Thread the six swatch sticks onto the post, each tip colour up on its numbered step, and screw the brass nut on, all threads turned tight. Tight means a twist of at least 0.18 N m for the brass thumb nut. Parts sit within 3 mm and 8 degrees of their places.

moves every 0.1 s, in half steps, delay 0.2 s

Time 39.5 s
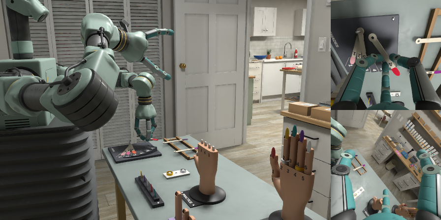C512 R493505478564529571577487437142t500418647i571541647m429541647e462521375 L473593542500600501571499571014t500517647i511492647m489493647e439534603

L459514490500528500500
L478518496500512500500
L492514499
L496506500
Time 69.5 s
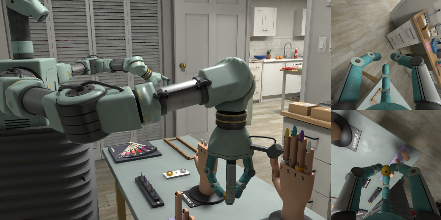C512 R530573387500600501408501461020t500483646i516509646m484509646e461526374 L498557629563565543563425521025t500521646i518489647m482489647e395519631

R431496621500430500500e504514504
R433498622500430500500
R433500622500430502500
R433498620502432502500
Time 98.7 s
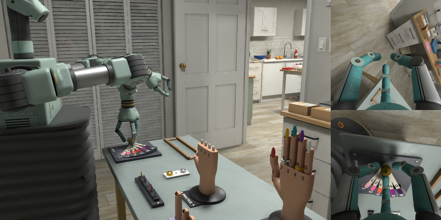C512 R455598552500600500600500509034t500475646i522512647m478513647e470515487 L498557630563565543563425521025t500521646i518489647m482489647e395518631

R498498498500404500500t500503500i496498500m504498500
R500498498500440500500t500504500
Ri495498500m504498500
Rt500504501i495497500m504497500
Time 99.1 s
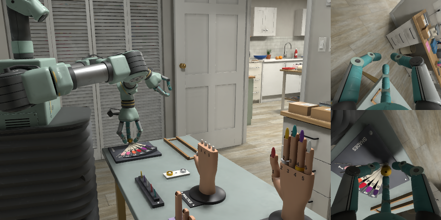C512 R455598552500600500565500576033t500476646i521512647m479512647e469513488 L498557630563564543563425521025t500521646i518489647m482489647e395518631

Rt500504501i495497500m504497500
Rt500505500i500499500m504497500
Rt500502499i497498499m502499499
Rt500505497i492495496m507497496
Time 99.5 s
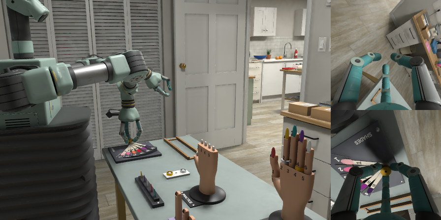C512 R455598552500600500555500583023t500480647i517510647m483509647e469512488 L498557630563564543563425521025t500521646i518489647m482489647e395518631

Rt500508496i488493494m510494495
hold
R498496496500504500500
R496496496500530500500
R498496496500560500500e502512500
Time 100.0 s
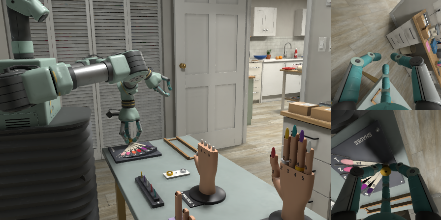C512 R455598552500600500556500583020t500482646i515509647m485509646e469512488 L498557630563565543563425521025t500521646i518489647m482489647e395518631

R498496496500596500500i489493494m509494495
R498496496500620500500t500509496i487493493m511493494
R496496498500634500500t500510495i486492492m512492493
R496496498500638500500t500511495i485492492m512491493
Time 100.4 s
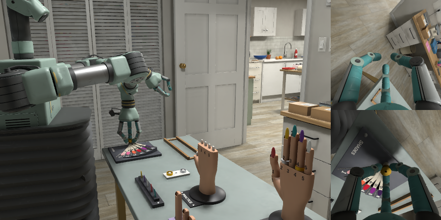C512 R455598552500600500585501553020t500482646i516509647m485509646e469513488 L498557630563565543563425521025t500521646i518489647m482489647e395518631

R498496498500640498500e504522496
R498496498500640498500
R498496498500638500500
R498496498500638500500
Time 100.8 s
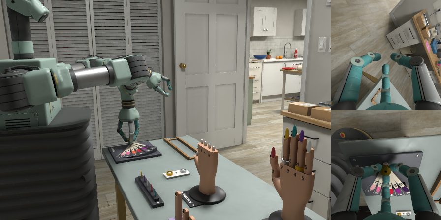C512 R455598552500600500595500468019t500482646i515509647m485509646e470516487 L498557629563564543563425521025t500521646i518489647m482489647e395518631

R498496498500638500500
R498496498500640500500
R498496498500640500500
R498498498500640500500i482497492m512490493e504532496
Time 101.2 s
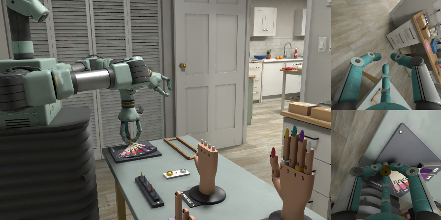C512 R455598552500600500536500407020t500482646i517507647m485510646e471519486 L498557629563564543563425521025t500521646i518489647m482489647e395518631

R498498498500638500500
R498498498500638500500
R496498498500638500500
R496498498500640500500
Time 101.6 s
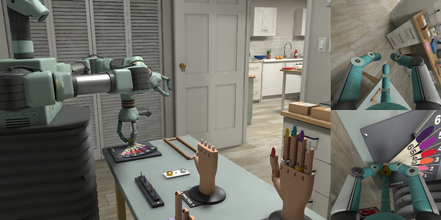C512 R455598552499600500450500413020t500483646i516507646m483508646e472524485 L498557629563564543563425521025t500521646i518489647m482489647e395518631

R496496498498640500500
R498498498498640500500t500510496i484496493m515493493
R498498500500638500500e498538498
R498498498500638498500
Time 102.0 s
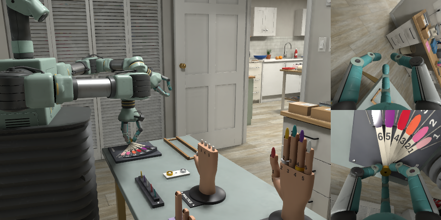C512 R455598552499600500401499484019t500483646i515508646m483508647e472529484 L498557629563565543563425521025t500521646i518489647m482489647e395518631

R498498498500638498500
R498498498500638500500
R498498500500640500500
R498498498500636500500
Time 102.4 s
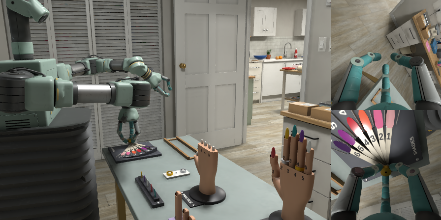C512 R455598552500600500425500566020t500483646i515509647m483509647e472535484 L498557629563565543563425521025t500521646i518489647m482489647e395519631

R500498498500620500500e490540503
R500498498500596500500
R500498498500558500500
R500498498500526500500t500509496m516493492
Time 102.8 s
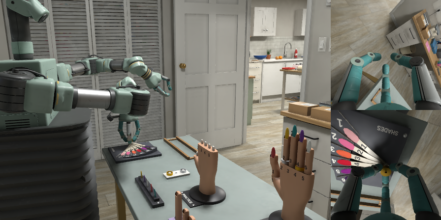C512 R455598552499600500497500600020t500483646i515509647m483509647e471542484 L498557630563564543563425521025t500521646i518489647m482489647e395519631

hold
hold
hold
Rt500504498i491498497m508496496
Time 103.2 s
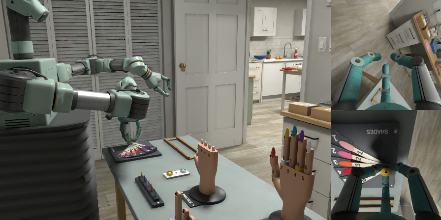C512 R455598552499600500515500599021t500482647i516509647m483509647e470545484 L498557629563564543563425521025t500521646i518489647m482489647e395518631

Rt500501500i499500500m500500501
Rt500499500i501501500m499501500
Rt500497500i502501500m498501500
Rt500496499i503502499m497502499
Rt500494500i505503500m495503500
Ri504503499m496502500
Ri502502500
Rm500501500
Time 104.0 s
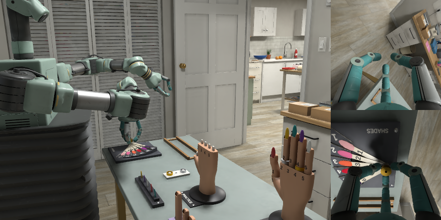C512 R455599552499600500515500599029t500478646i520511647m480511647e470545484 L498557629563565543563425521025t500521646i518489647m482489647e395518631

hold
R498496498500484498500
R498496498500456498500
R498496498500420500500
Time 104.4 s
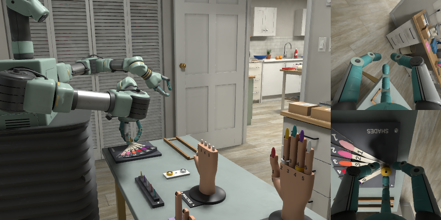C512 R455599552499600500514500599034t500475647i522513647m478513647e470545484 L498557629563564543563425521025t500521646i518489647m482489647e395518631

R498498498500390500500
R498498498500372500500
R498496498500364500500
R500496498500362500500
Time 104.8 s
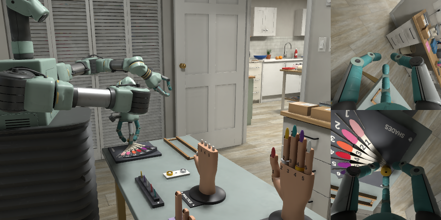C512 R455599552500600500462500592034t500475647i522513647m478513647e471541484 L498557630563564543563425521025t500521646i518489647m482489647e395518631

R502496500502362500500
R511496509504360500500
R514496518506356499500e497474510
R508500515502356500500m502498499e497478506
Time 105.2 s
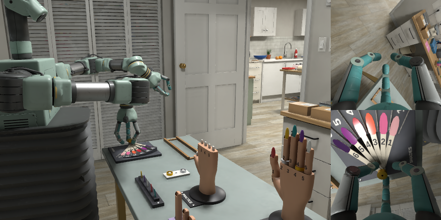C512 R453598549499600497405500532037t500474647i522513647m476515648e472533484 L497556628563564543562425520025t500521646i518489647m482489647e395518630

R498500502502358500500e500476504
R495496493502360500500
R495492491502360500500
R499494494502362500500
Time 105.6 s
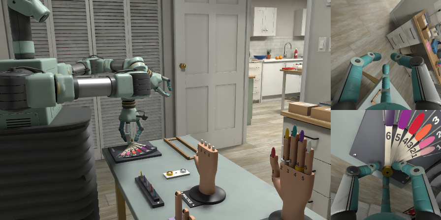C512 R455599553500600499417499445035t500475647i522513647m478513647e472528485 L498557630563565543563425521025t500521646i518489647m482489647e395518631

R498498498500362500500
R500498500500362500500
R498498500500360500500
R498498498500360502500
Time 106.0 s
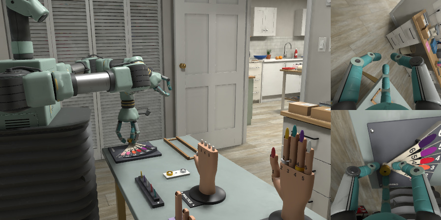C512 R455598552500600500490500401034t500475647i522513647m478513647e472522486 L498557629563564543563425521025t500521646i518489647m482489647e395518631

R498498498500360502500
R498498498500362500500e495492506
R498496498502362500500
R498496498502362500500
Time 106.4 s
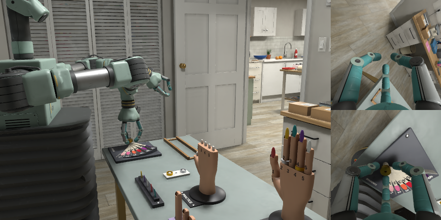C512 R455598552500600499571500430034t500475647i522513647m478513647e471518487 L498557629563564543563425521025t500521646i518489647m482489647e395518631

R500498498500362500500
R498498498500360500500
R498498498500360500500
R500496498500372500500
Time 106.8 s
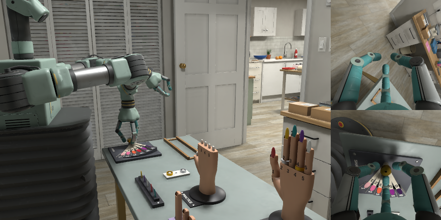C512 R455598552500600500600500510035t500475647i522513647m477512647e470515487 L498557629563564543563425521025t500521646i518489647m482489647e395518631

R502496500502390500500m503503500
R504496502502422500500m504507501
R500498498500458500500m501504500
R498498498t500505500i496497500m505500500
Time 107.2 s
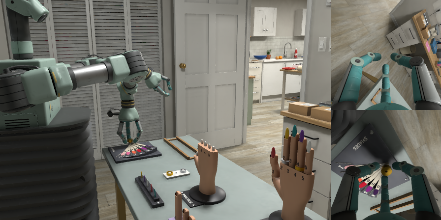C512 R455598552500600500564500577034t500475647i522513647m477510646e469513488 L498557629563564543563425521025t500521646i518489647m482489647e395518631

hold
Rt500505500i495497500m504498500
Rt500505500i495497500m504498500
Rt500505500i495497500m504498500
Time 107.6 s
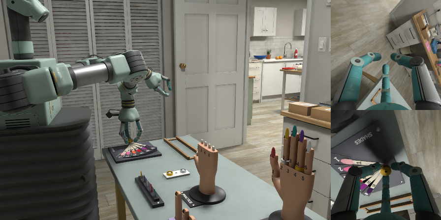C512 R455598552500600500555500584026t500479647i519511647m481511646e469512488 L498557629563564543563425521025t500521646i518489647m482489647e395518631

Rt500500499i499500500m504498500
Rt500504498i495497497m504498498
Rt500511495i487493493m511494494
Rt500514494i484491491m514492492
hold
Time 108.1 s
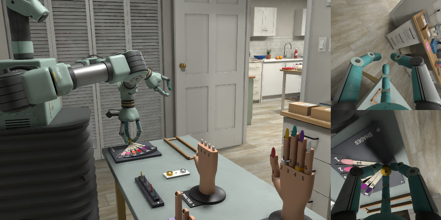C512 R455598552500600500555500584021t500481647i516509647m484509647e469512488 L498557629563564543563425521025t500521646i518489647m482489647e395518631

R498496498500516500500
R498496498500542500500t500514494i483490491m515490491
R498496498500576500500t500515493i481489489m516488490
R498496498500606500500t500517492i479489488m517485488
